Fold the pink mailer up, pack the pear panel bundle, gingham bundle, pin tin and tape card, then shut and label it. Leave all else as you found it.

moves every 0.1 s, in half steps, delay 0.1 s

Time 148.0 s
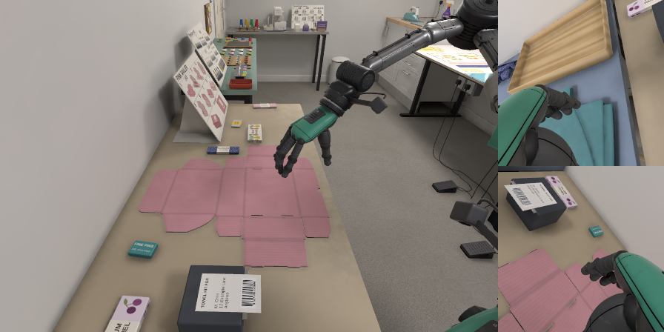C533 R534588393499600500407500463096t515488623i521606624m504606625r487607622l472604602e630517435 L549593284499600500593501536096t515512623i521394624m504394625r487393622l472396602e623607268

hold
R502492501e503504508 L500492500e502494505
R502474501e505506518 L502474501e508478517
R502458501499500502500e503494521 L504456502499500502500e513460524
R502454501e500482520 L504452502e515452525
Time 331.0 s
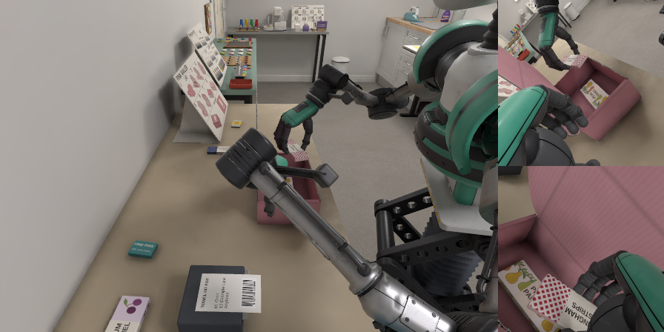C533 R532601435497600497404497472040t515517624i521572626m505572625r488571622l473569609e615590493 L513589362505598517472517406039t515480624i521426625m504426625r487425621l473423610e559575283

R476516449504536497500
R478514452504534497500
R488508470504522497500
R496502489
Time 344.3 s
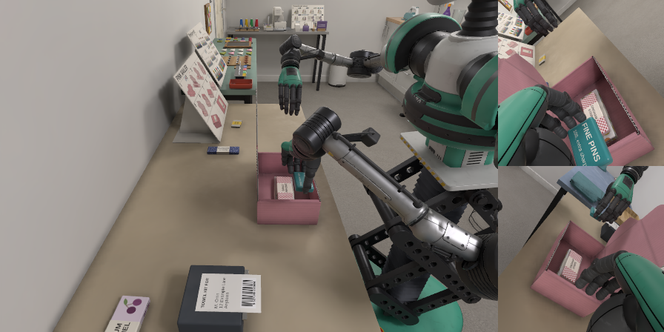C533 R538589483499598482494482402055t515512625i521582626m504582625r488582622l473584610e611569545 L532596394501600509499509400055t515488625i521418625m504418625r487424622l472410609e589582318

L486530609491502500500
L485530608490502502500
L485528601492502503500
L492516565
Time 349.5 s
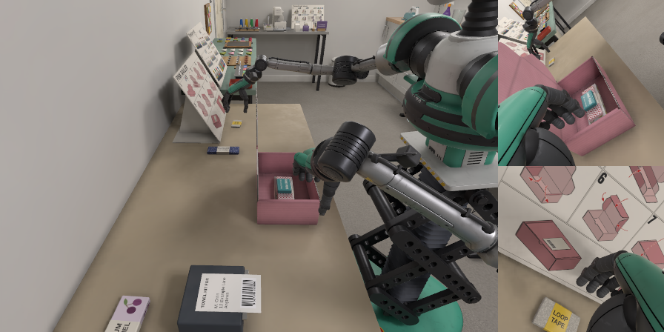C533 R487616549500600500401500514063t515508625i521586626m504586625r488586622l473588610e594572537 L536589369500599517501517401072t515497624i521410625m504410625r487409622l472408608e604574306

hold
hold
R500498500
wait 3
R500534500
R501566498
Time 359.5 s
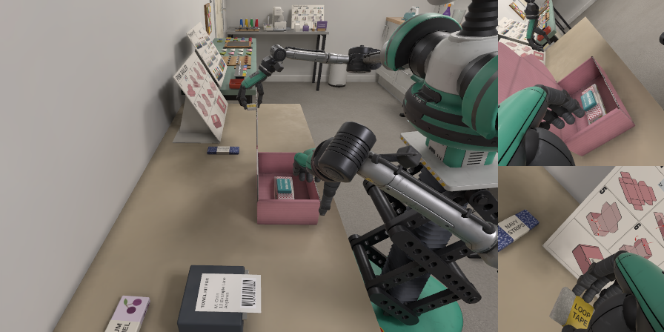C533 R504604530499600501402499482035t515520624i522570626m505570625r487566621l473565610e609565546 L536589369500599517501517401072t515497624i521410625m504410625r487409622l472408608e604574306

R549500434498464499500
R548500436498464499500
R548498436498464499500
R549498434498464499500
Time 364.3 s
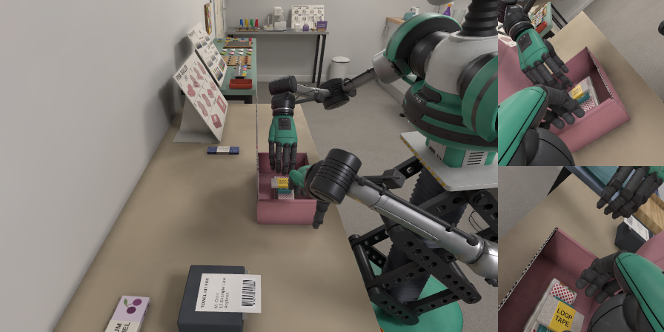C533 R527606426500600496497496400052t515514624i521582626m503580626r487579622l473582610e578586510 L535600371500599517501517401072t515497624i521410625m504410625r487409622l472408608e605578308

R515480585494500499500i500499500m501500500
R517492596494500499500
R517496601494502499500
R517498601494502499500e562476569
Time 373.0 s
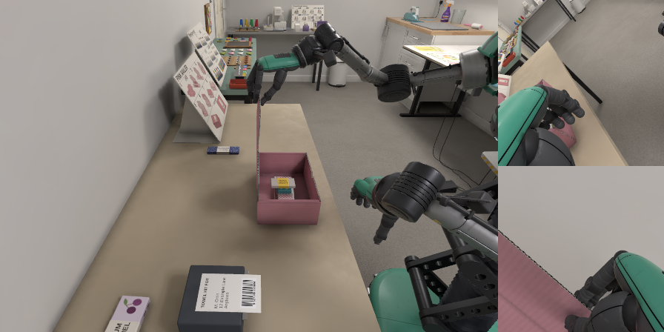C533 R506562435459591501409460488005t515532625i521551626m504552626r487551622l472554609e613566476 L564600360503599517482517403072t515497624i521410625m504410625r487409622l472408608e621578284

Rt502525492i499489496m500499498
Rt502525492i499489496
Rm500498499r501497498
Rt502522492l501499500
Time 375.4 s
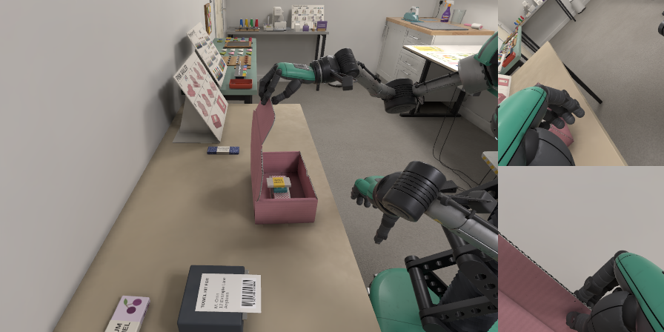C533 R512563435433574501426433488000t515536625i522550625m504551623r487548622l472549609e624579483 L565600360503599517482517403072t515497624i521410625m504410625r487409622l472408608e621578284

R521538497499500535500t503520493e556564493
R521546497500500533500
R520550496501500527500i498488495m500499500
R511540494499500515500
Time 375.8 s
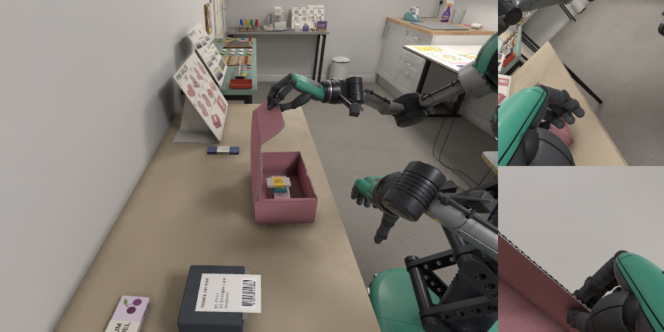C533 R517568435417555502445417487000t516538624i522551626m504551623r487548622l473548609e635591483 L565600360503599517482517403072t515497624i521410625m504410625r487409622l472408608e621578284

hold
hold
hold
R487492500501496489500t502514495i499490496r501497499l500501500
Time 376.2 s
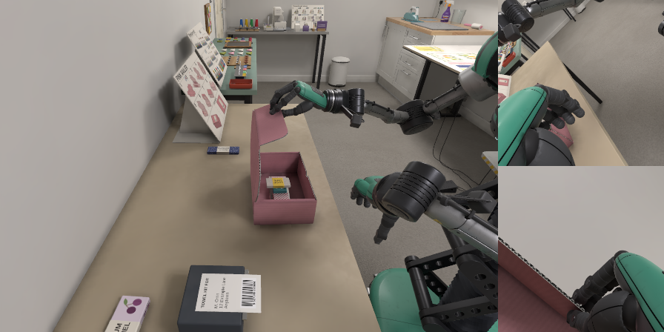C533 R518571435414551501449415487000t516538625i522551626m504551623r488547622l473548609e640596480 L565600360503599517482517403072t515497624i521410625m504410625r487409622l472408608e621578284

R478476501501492478500t501505499i500497499r500499500l500501500
R481472502501494474500t500499500i500501500m500501500r500501500
R490478502499496473500i499501500m500502500r500502500l500501500
R497486501500498482500t499498500i499502500m500503500r500502500l500502500
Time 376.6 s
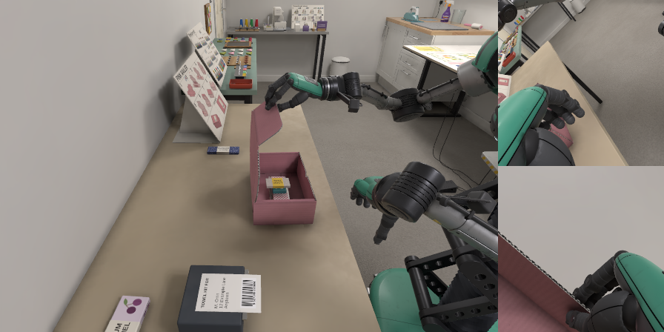C533 R515567435422563498438423485001t516536625i522553626m504551623r488548622l473548609e633587485 L564600360503599517482517403072t515497624i521410625m504410625r487409622l472408608e621578284

Rt500498500i500502500m500503500r500503500l500503500
R502498501501500498500t500495500i500510501m500506501r500503498l500507500
Rt500490499i500510498m500512501r500515500l499516501
Rt499486499i499517499m500517501r500518500l499517501
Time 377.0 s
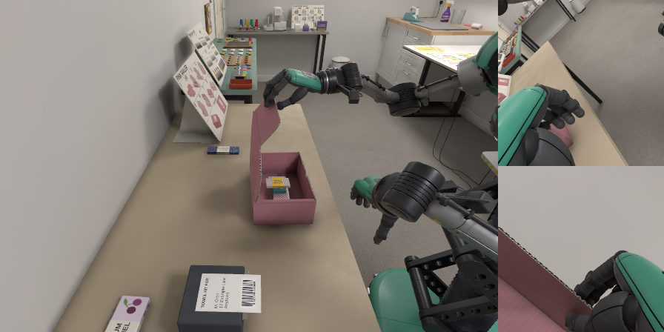C533 R515566435426567498434427484010t516533625i522559627m504556624r488552621l473554608e630583487 L564600360503599517482517403072t515497624i521410625m504410625r487409622l472408608e621578284

R504496500t499487500i500515499m500514501r500520500l499516501
R520480500500500504500t499493500i500510500m500510501l500510500
R537466502498500508500t500497500r500507500l500509500
R556472502498500508500e533508524
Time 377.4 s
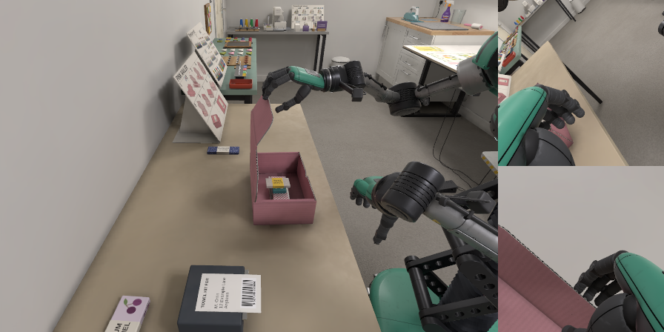C533 R517563435424566498436425484039t515520624i521574625m504573625r487574621l472572610e631583488 L564600360503599517482517403072t515497624i521410625m504410625r487409622l472408608e621578284

R567486503500500509500e542514529
R546496502
hold
hold
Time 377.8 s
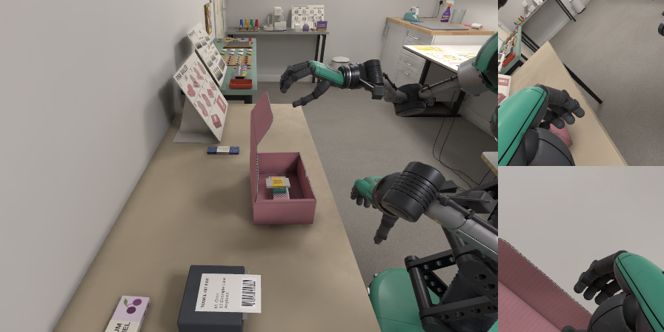C533 R528560435421562498439422484040t515519624i521575625m504574625r487575622l472577610e638586492 L565600360503599517482517403072t515497624i521410625m504410625r487409622l472408608e621578284

R498502499500500500500
hold
hold
hold
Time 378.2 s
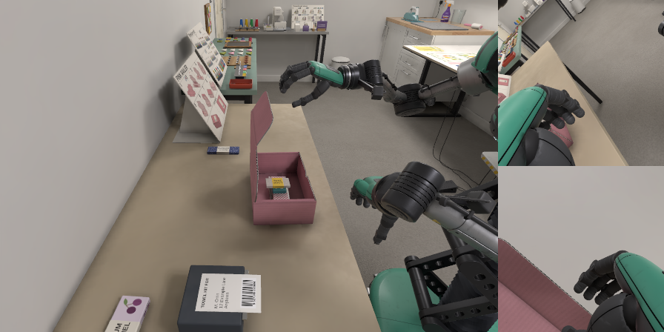C533 R528560435421562498439422484040t515519624i521575625m504574625r487575622l472577610e638586492 L564600360503599517482517403072t515497624i521410625m504410625r487409622l472408608e621578284

hold
Rt505502501i500504500m500501500
Rt529516498i501520499m500513503r500505501
Rt549537486i503541493m500535502r499516501l498508499
Rt547556468i505557478m500558491r497549492l494521494
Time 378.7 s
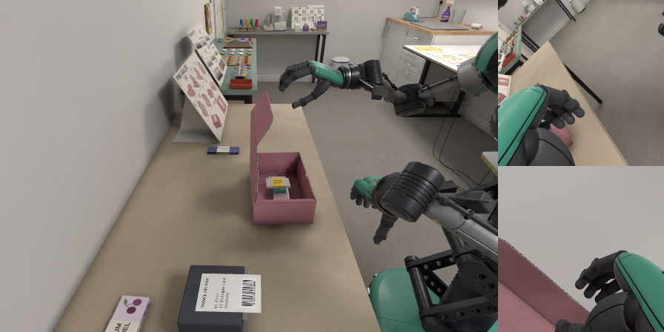C533 R528560435421562498439422484043t533527625i522587625m504582627r487578622l472577610e638586492 L564600360503599517482517403072t515497624i521410625m504410625r487409622l472408608e621578284

Rt520564456i504543478m500559479r496554484l490535485
Rt494552461i502524483m500538481r497543481l491535479
Rt486530478i501508492l495522485
Rt490512491i501507493m500510491r499510491l498509492
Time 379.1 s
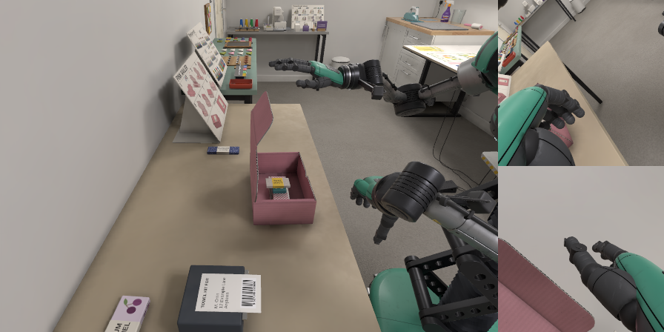C533 R528560435421562498439422484030t565597578i526638603m504646610r483635607l462615593e638586492 L564600360503599517482517403072t515497624i521410625m504410625r487409622l472408608e621578284

Rt494504499r499508492l499505495
R495516497
R486542493498502499500i500501499
R476562489496502500500t499500500i500501498
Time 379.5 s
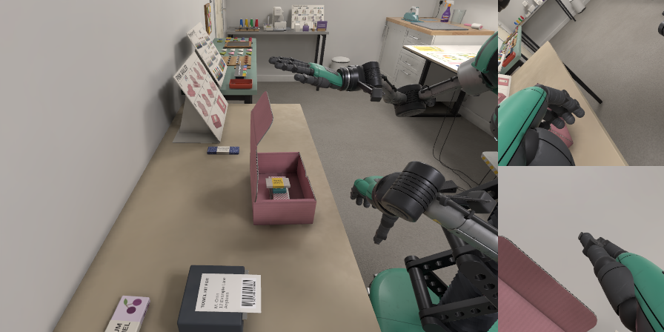C533 R527562435421562498439422485030t557603574i527644597m504653603r482644598l460623586e638586492 L564600360503599517482517403072t515497624i521410625m504410625r487409622l472408608e621578284

R474568490497502501500
R477568492497502501500
R486564496i500501498
R503558499498502499500i500501498e522522486
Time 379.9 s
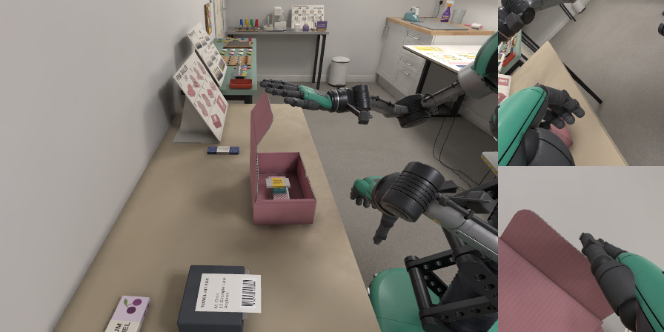C533 R522577433421562498439422488029t556604574i527642599m504653603r482645597l460623585e640593485 L564600360503599517482517403072t515497624i521410625m504410625r487409622l472408608e621578284

R523550502i500502497e534520498
R534550503i500501499e542522500
R532556502e544524496
R522546501i500496503e533518496
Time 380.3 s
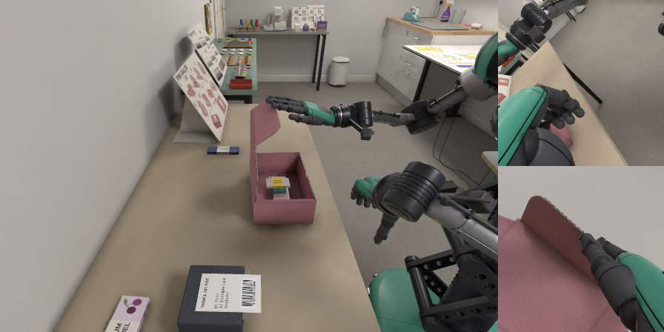C533 R527587433421561497440421488031t556603574i526645595m504654602r482645597l460623585e647598484 L565600360503599517482517403072t515497624i521410625m504410625r487409622l472408608e621578284

R511526501i501497503m501496503
Ri501498501m501496503
Ri501499500m501499499
Rm501501497
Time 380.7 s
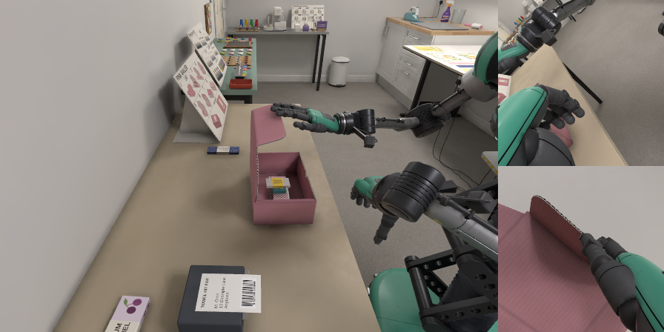C533 R529591433421561498440421488029t556603574i527643597m504652604r482645597l460623585e652601483 L565600360503599517482517403072t515497624i521410625m504410625r487409622l472408608e621578284

Rm501502496
R497514501i500501500m501501497
R498532499501500498500m501501497
R498548499i500502499m501500498
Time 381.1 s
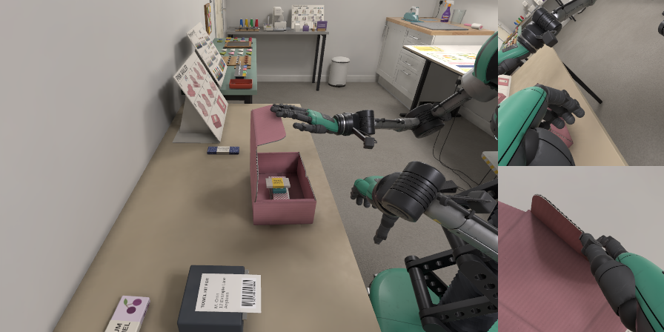C533 R529593433421561498440421488030t556603574i527644596m504654602r482645597l460623585e652601482 L565600360503599517482517403072t515497624i521410625m504410625r487409622l472408608e621578284

R494550499i499499501m501496501
R485550499m500500496
R480548500i500498502m500500497
R482538500m500504493
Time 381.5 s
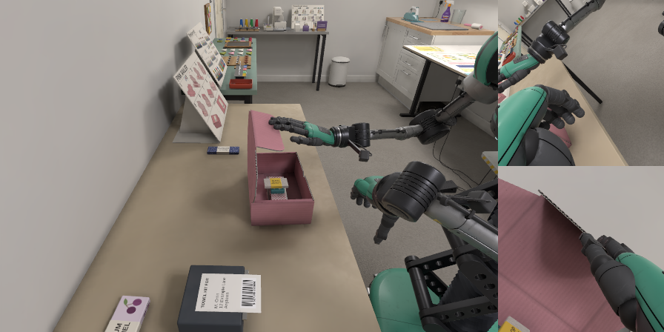C533 R527603433421561498440421488031t556603574i526645594m505653600r482645597l460623585e654604478 L565600360503599517482517403072t515497624i521410625m504410625r487409622l472408608e621578284

Rm500501499
R504492502m500500502r500498502
R521462503i500497504m500498505e498484537
R527438504r500498502e495476548
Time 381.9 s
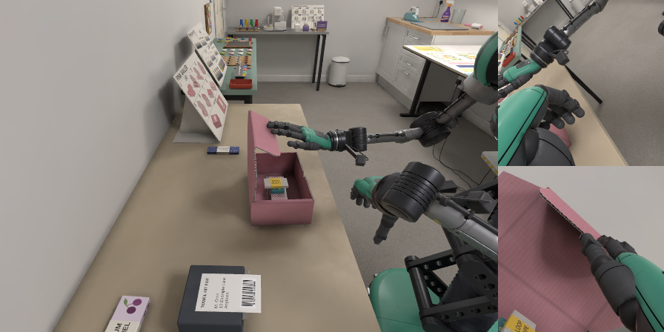C533 R527604433421561498440421488032t556603574i527645594m505656598r482645597l460623585e654605475 L564600360503599517482517403072t515497624i521410625m504410625r487409622l472408608e621578284

R525426503i500497504m500498503e488474543
R532430511i500497504e501474545
R555446528i500498503r500501500e530476554
R556466531i500500499e540480547
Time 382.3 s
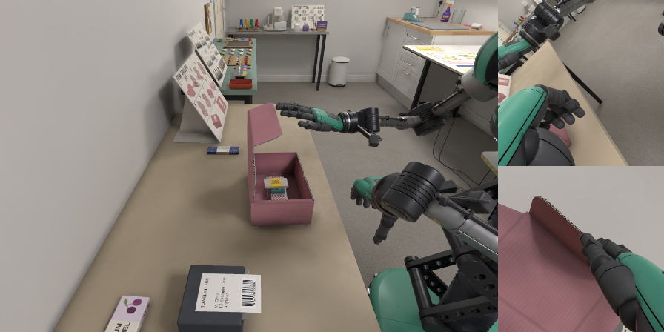C533 R534590435421561498439422488029t556603574i527642599m505653601r482644598l460623585e654600485 L564600360503599517482517403072t515497624i521410625m504410625r487409622l472408608e621578284

R532486517i500501498
Ri500500499r500501499
Ri500499500r500501498
Ri500503496
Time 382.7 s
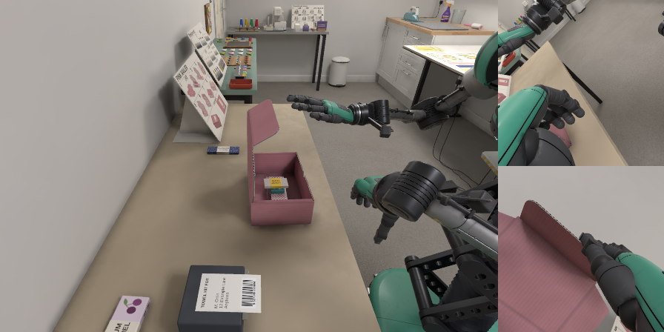C533 R540587438421562498439422488028t556603574i527640601m505653602r482646597l460623585e660598491 L565600360503599517482517403072t515497624i521410625m504410625r487409622l472408608e621578284

R500498500
Rr500501498
R502496501
hold
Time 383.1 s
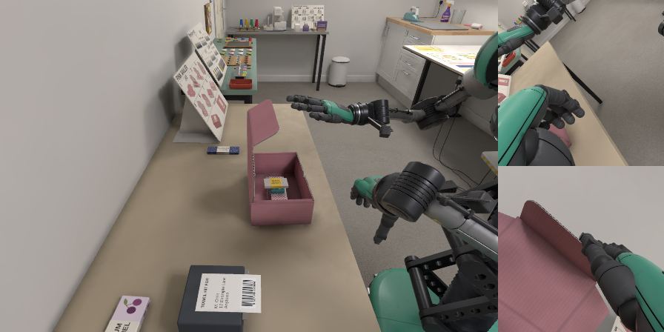C533 R540587438421562498439422488028t556603574i527640601m505653602r482643600l460623585e659598491 L564600360503599517482517403072t515497624i521410625m504410625r487409622l472408608e621578284

hold
Rr500503497
hold
Rr500501499
Rt510493505i499498502m500498503r500498502
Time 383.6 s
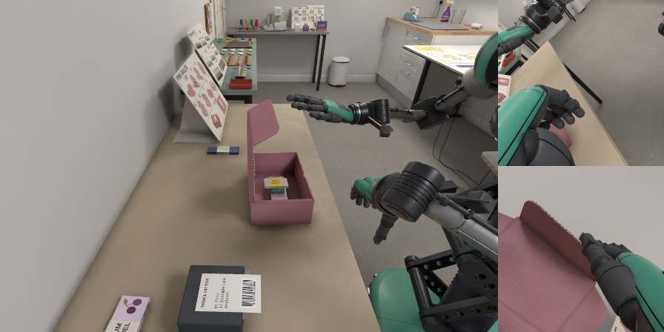C533 R540587438421562498439422488028t556603574i527640601m505653602r482645598l460623585e659598491 L564600360503599517482517403072t515497624i521410625m504410625r487409622l472408608e621578284

Rt522468521i497487512m500487512r501494506l500499501
Rt514438538i496477517m499476518r503483514l503494507
Rt480414545i496471518m499462519r504477516l507490511
Rt442413530m500466512r504476515l509488511
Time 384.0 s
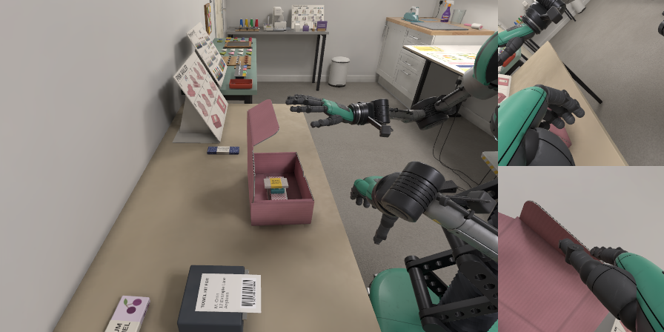C533 R540587438421562498439422488044t576576593i524628612m504641613r484638605l461621587e659598491 L564600360503599517482517403072t515497624i521410625m504410625r487409622l472408608e621578284

Rt449443513i499488506r502484508l508488510
Rt466470499r501486505l505492506
Rt487489497
R501498507498500499500t493502500i500497501m500496500r500492502l501496503 L498498499501498498500t500496500i500503500m500503500r500502500l500503501
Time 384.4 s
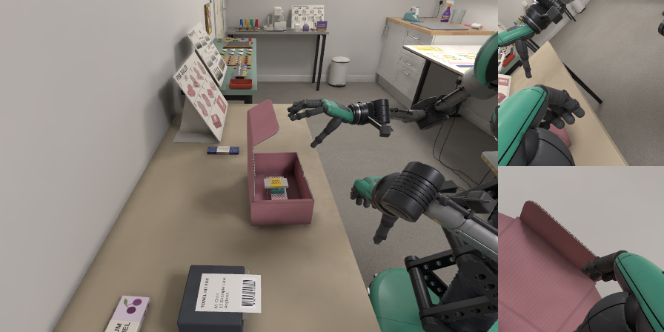C533 R540587438421562498439422488096t522492625i521607624m504607625r487612620l471607600e659598491 L564600360503599517482517403072t515497624i521410625m504410625r487409622l472408608e621578284

R506494534488500492500t497511501i500492501m500491500r500490501l501493504 L487496499505488494500t500491500i500509500m500508500r500508500l500508501
R512488563476500486500i500489501m500488500r500487500l501491505 L476494500511476490500t500487500i500513500m500512500r500511500l500511501
R515484580468498483500t500512500i500487500m500488500r500489500l501492504 L470494499515470487500t500488500i500512500m500512500r500511500l500512500
R514484582469498481500t500510500i500488500m500488500r500489500l501492503 L470494499515470487500t501496500i500502500m500501500l500505500
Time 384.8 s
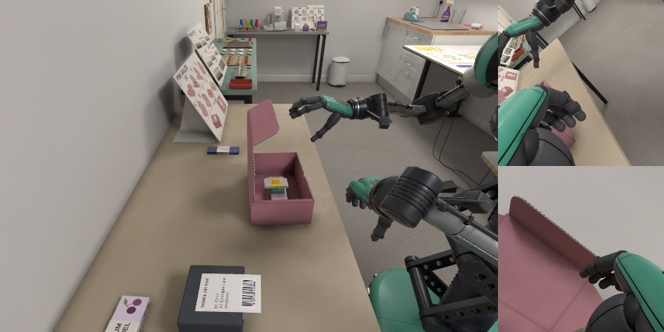C533 R541586445424565492435424495085t515498625i521598625m504599625r487599622l472599605e662594496 L562599360506598521491521403056t515489624i521418625m504417625r487416622l473416610e622579284

R510486578469498481500t500510500i500488500m500488500r500488500l500490503 L470494499513470486500t501486498i499507499m500503499r500506500l500503500
R501488573469500481500t500512500i500487500m500488500r500488500l500491502 L470494499513470486500t500499500i500502500m500503500l500501500
R490490568469500481500t500511500i500488500m500488500r500488500l500490501 L468494498515470487500t500495500i500504500m500503500
R481494564471500482500t500509500i500495500m500495500r500495500l500489500 L470494497515470487500t501485497i500510499m500507499
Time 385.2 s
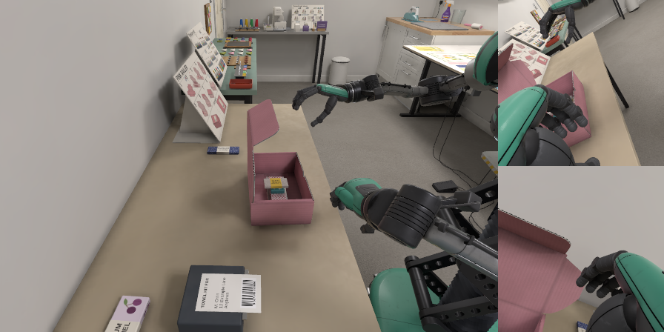C533 R544583461434571475425434511057t515511625i521582625m504584625r488584622l472588609e668581509 L555598360510594533516531406037t515477623i521426625m504423625r487424622l473422609e623581285

R475496559470500484500t500502500i500496500m500495500r500495500l500495500 L470496497513470486500t500499500i500501500m500501500
R469498556468500483500t500502500m500497500r500497500l500496500 L470494497513470486500t500505501i500497501
R465500554469500481500t500506499i500495500 L471494500515470487500t499511502i500494501
R463500555469502481500t500501500i500499500 L471494500515470487500
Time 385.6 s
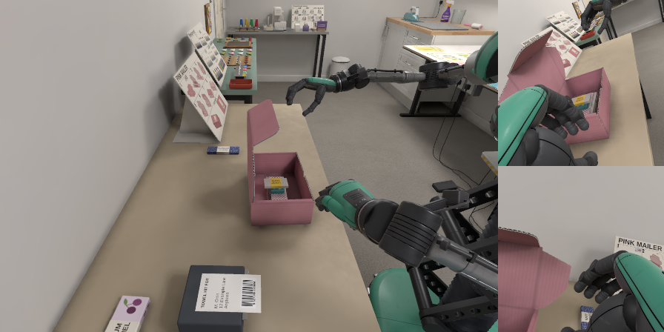C533 R539582473443571458418448524043t515518625i521575625m504576625r488576622l472579609e666570514 L549596360511589545539538416032t515475624i521429625m504427625r487425622l472423609e625583286

R459502549469502481500 L470496497515470487500
R452504541469500481500 L470496497513470486500
R442508530468500483500t500499500 L471494500513470486500
R434512522470500484500 L471494500515470487500
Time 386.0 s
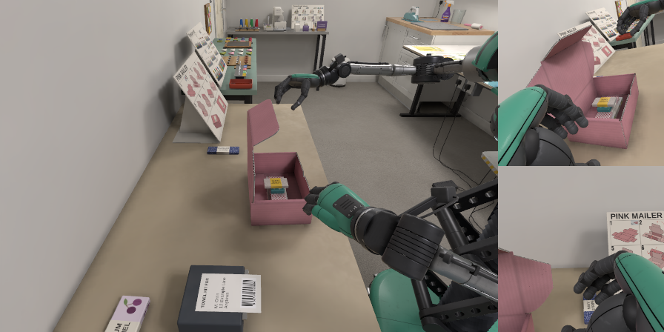C533 R530583483453567443412467534040t515519625i521574625m504575625r488575622l472577609e658566514 L542595361508582556561540432039t515480624i521426626m504426625r487425622l472423609e627585286

R428514512470502484500 L471496500515470487500
R421516507471502482500 L472496498513470486500
R419518504471502482500 L474494499513470486500
R424516502473502483500 L474494499514470489500
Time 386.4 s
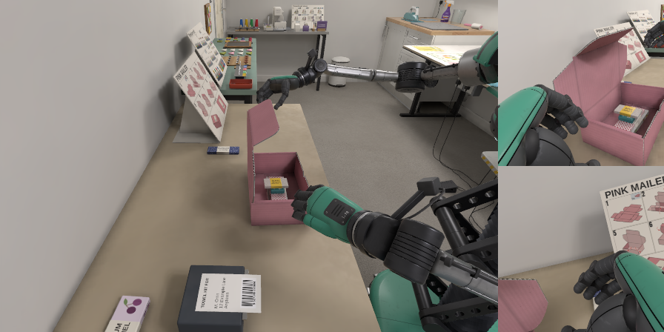C533 R515585486461557428409487539040t515519625i521574625m504575625r488575622l472577609e640570505 L536594361503575566578539451040t515480624i521426626m504426625r487425622l472423609e628586287

R452512499483502490500 L471496500514470489500e505494494
L471496500513470486500e501492494
R499500502500502500500 L474494499513470486500
L475492501513470486500
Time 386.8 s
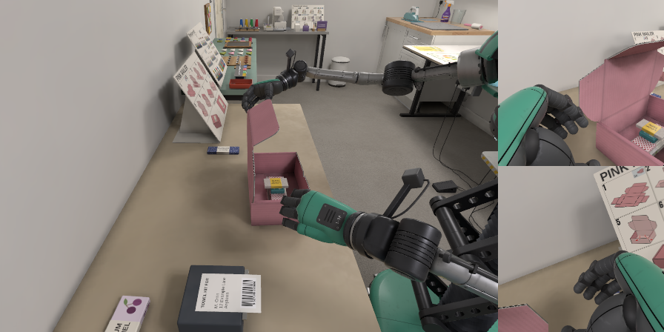C533 R504587486465550420408500540040t515519625i521574625m504575625r488575622l472577609e626567494 L529593361495568573590535474040t515481624i521426626m504426625r487425622l472423609e629585286

L473494501513470486500
L471496500515468487500
L473496501515468487500
L475494501516470485500
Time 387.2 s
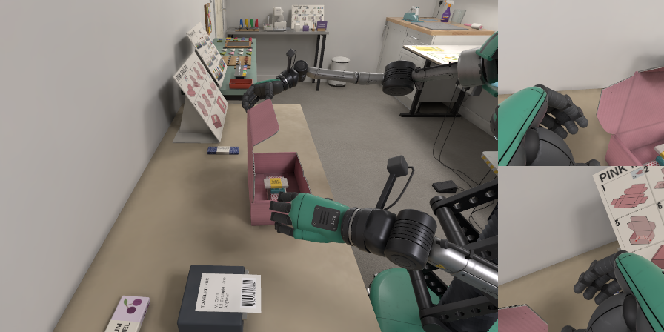C533 R505587486465550421408500540040t515519625i521574625m504575625r488575622l472577609e626567494 L523591361484562577596526499040t515481624i521426626m504426625r487425622l472423609e628585286

L473494501514470484500
L471494500513470486500
L471494500513468486500
L473494501515468487500
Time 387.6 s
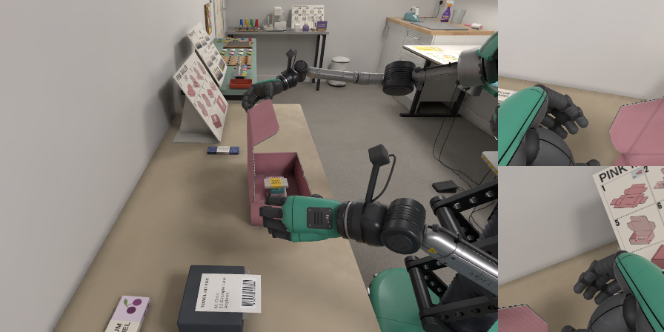C533 R505587486465550421409500540040t515519625i521574625m504575625r488575622l472577609e626568494 L517590362473556579596515522040t515481624i521426626m504426625r487425622l472423609e627591293

L473494501515468487500
L475494501513470486500
L484496501509482491500
hold
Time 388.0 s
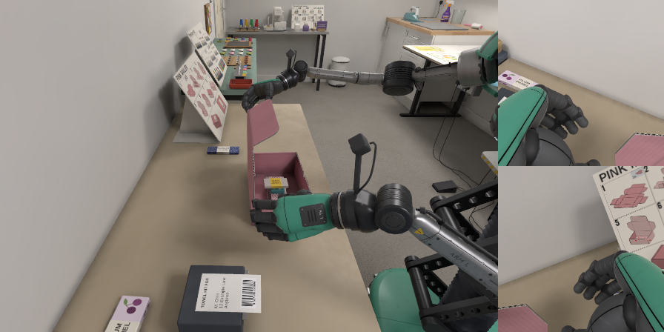C533 R505587486465550421409500540040t515519625i521574625m504575625r488575622l472577609e626568494 L510588362461550577589502545040t515481624i521426626m504426625r487425622l472423609e623598303

L500500500500498500500
hold
hold
hold
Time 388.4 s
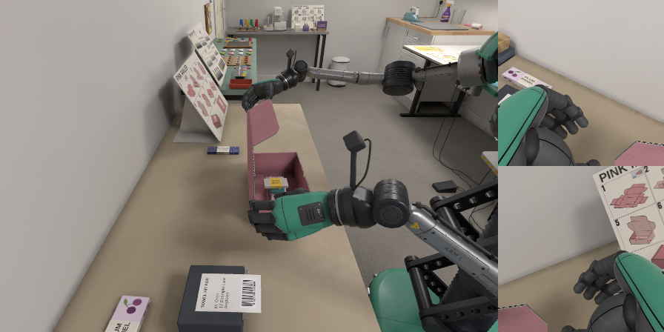C533 R505587486465550421409500540040t515519625i521574625m504575625r488575622l472577609e626568494 L509588362459550576588500548040t515481624i521426626m504426625r487425622l472423609e623599305

hold
hold
R501500498
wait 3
R488500470 L486500529
